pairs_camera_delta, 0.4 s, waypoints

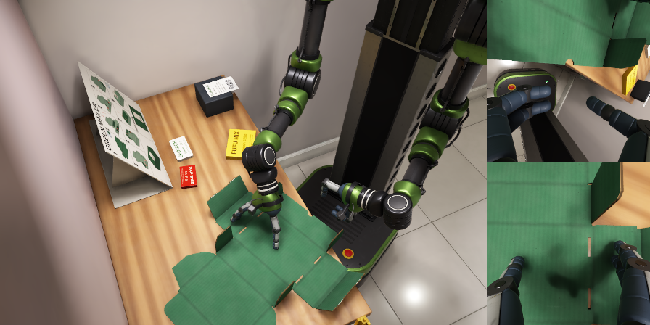R 35 203 1290, -29 81 52, -79 -51 35, 126, tips 0 -77 144, 12 74 147, -12 72 147. L 257 123 1312, -45 22 86, -62 -77 -13, 47, tips 0 32 129, 12 -31 131, -12 -32 131. Base. Camera 1158, -1 -62 -79

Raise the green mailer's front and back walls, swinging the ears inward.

R: position x=-29 y=-19 z=+17 rotation rx=+0.9 ry=-2.2 rz=-2.7 grip=-8 thumb thumb_x=+0 thumb_y=+8 thumb_z=+3 index index_x=+0 index_y=+0 index_z=+0 middle middle_x=+0 middle_y=-3 middle_z=+2 | L: position x=+0 y=+0 z=+0 grip=+1 thumb thumb_x=+0 thumb_y=+0 thumb_z=+0 index index_x=+0 index_y=+0 index_z=+0 middle middle_x=+0 middle_y=+0 middle_z=+0 | base forward=+0 left=+0 turn_left=+0.0
